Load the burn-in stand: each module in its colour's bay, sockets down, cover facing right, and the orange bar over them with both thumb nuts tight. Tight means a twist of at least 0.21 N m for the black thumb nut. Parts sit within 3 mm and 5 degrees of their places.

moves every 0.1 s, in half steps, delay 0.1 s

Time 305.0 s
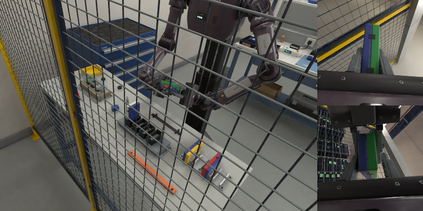C539 R528633451542455421526423558043e524628569 L525628446413455479526423559028e636606461

hold
R500498504
hold
hold
hold
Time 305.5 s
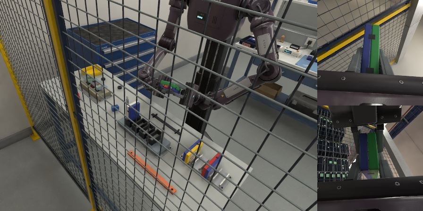C539 R528633451542455421526423558028e524628569 L525628446413455479526423558028e636606461

hold
hold
L501500502497498499516
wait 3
L499498503500500500500
R502496504498500501500
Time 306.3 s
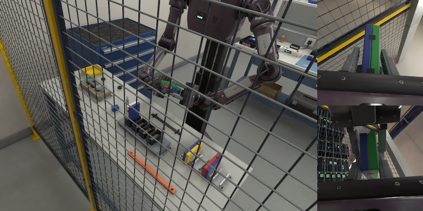C539 R528633451542455421526423558027e524628569 L525628446413455479526423559044e636606461

R496502511 L514506506
R487512527 L542522512e530514519
R484516535498498505500 L563536513497500495496e552514528
R490512530499498516500 L568542511496498487500e561502523
R496508520500496527500 L556542496494494479500e557486512
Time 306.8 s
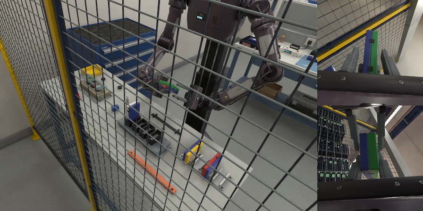C539 R526635455543455421527423558027e522628571 L531632447413455479525423559044e643608464

R499508512501494533500 L535538485490492471506e545474495
R499508507500494536500 L518534478488494468500e534464483
R499508507498494537500 L512534476490494467500
R499506507498494537500 L515532477490492467500
R502506508500494536500 L518530478490492467500
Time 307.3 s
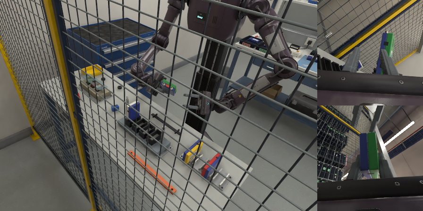C539 R525639458559471424546435560027e513626574 L542644442405478476500425566040e655600463

R502506508500494536500 L518530478490492467500
R499506507500494536500 L518530478491492464500
R499506507500494536500 L517530476491494464500
R498508505500494536500 L517532476490494467500
R498506505498494537500 L517532476490492467500
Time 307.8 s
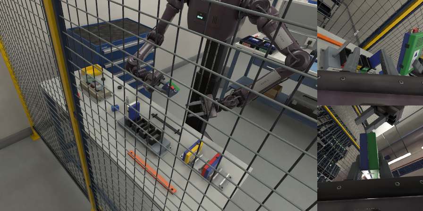C539 R525641460569494428562454564027e505623576 L547653435405508470472436571040e661590460

R498506505498496537500 L519530475490492467500
R499506507500496536500 L520528477490494467500
R499506507500494536500 L521528476490492467500
R498506505500492536500 L521530476490492467500
R496508504499492534500 L521530474490492467500
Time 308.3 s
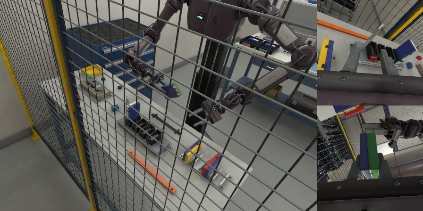C539 R525644460571520432571479567027e499620578 L553662428414533461449455573040e664584458

R496506504497492535500 L521528474490492467500
R495506507500492536500 L521528476490492467500
R495506507500492536500 L521528476489492465500
R497506508499492534500 L521528476490492467500
R495504507499492534500 L520524477491494469500e480498487
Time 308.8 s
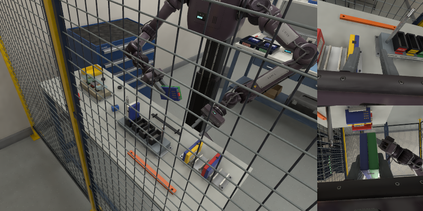C539 R523647461565543437568503573027e493616578 L559671420432554451433481572040e663582457

R494506505500490536500 L519522479492494470500
R494506505498490537500 L515514486495494480500
R495506507499490534500 L507506496497498490500
R495504507499490534500
R495504507499488534500 L500496504500500500500
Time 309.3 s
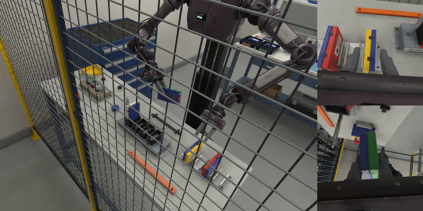C539 R522649462552563442556525579027e489612576 L563676415447564445428501569040e660582455

R494504505499488534500
R492504506499488534500
R492504506501488533500
R492502506501488533500
R494502505499486534500
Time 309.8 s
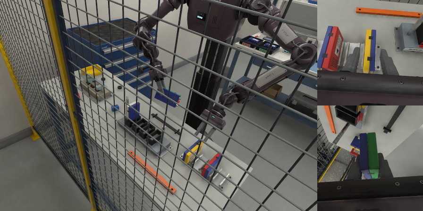C539 R520651462534578447535541584027e485608572 L563676415447564445428500569040e660582455

R494502505499486534500
R492502506501486533500
R492502506501486533500
R492502506501486533500
R492502506501486533500
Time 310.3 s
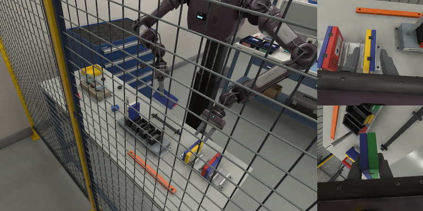C539 R518653463514586451509548587027e483605568 L563676415447564445428500569040e660582455

R492500506501486533500
R492500506503484532500
R494502505503484532500
R493502504501484533500
R491500504501484533500
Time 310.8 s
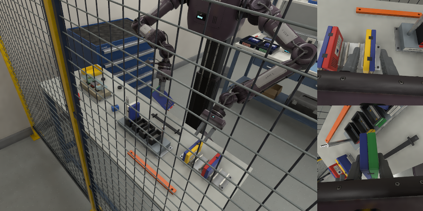C539 R515654464492588453481545587027e483602562 L563676415447564445428500569040e660582455

R490498503503484532500
R490500503504484534500
R489500501504484534500
R489500501503486532500
R487500500501486533500
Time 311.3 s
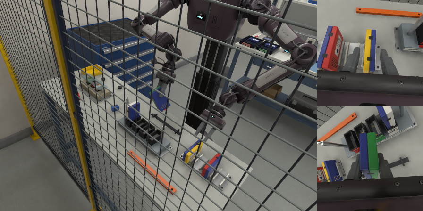C539 R513655463472583453454532583027e483599557 L563676415447564445428500569040e660582455

R486500498501484533500
R484500495503484532500
R479502490503484532500
R477502485503484532500
R463508471501486529500
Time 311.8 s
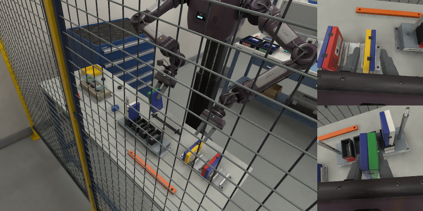C539 R508656461454572449435512575027e482592551 L563676415447564445428500569040e660582455

R446514451501490520500
R436516443501494511500
R441514445
R459508462
R482502487
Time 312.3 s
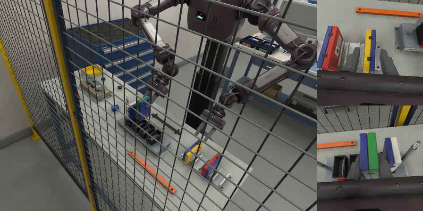C539 R494660448447565446428500570027e483581541 L563676415447564445428500569040e660582455

hold
R503496505498500501500
hold
hold
hold
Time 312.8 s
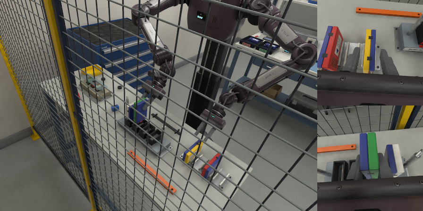C539 R492660446447564445428500569027e483580540 L563676415447564445428500569040e660582455

R499506503
R499514503
R500518504
R502516504
R502516504
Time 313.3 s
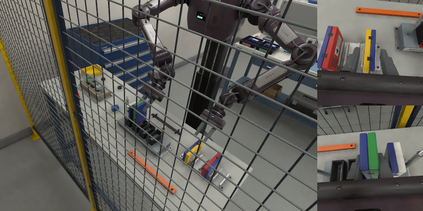C539 R492664445447564445428500570027e484581540 L563676415447564445428500569040e660582455

R501516502
R499520503
R498524505
R498524505
R500522504
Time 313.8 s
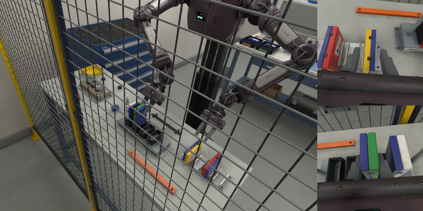C539 R492670445447564445428500569027e486582539 L563676415447564445428500569040e660582455

R500512504
hold
hold
hold
R498498505500500500515 L494522496
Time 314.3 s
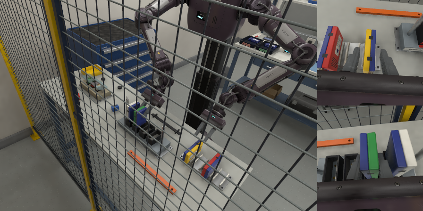C539 R492673445447564445428500569027e487583538 L563676415447564445428500569040e660582455

R498498505500500500512 L487546491
L484556490
L486554489
L488544495
L496534500
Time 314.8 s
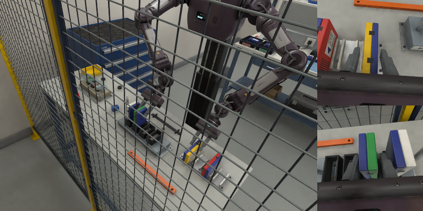C539 R492673445447564445428500569039e487583538 L559689411447564445428500570040e653589455

L499522503
L501514502
hold
hold
L501498502500500500476
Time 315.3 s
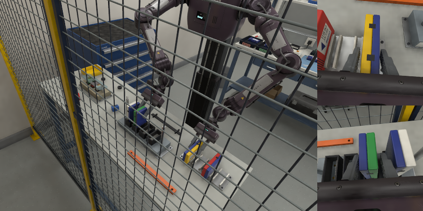C539 R492673445447564445428500569039e487583538 L559694411447564445428500570040e649593455

hold
hold
hold
hold
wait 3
L500472504
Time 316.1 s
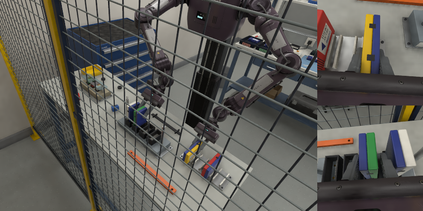C539 R492673445447564445428500569039e487583538 L559694411447564445428500570028e649593455

L500444504
L498422501
L499418503
R500498504 L499426503
L496440502
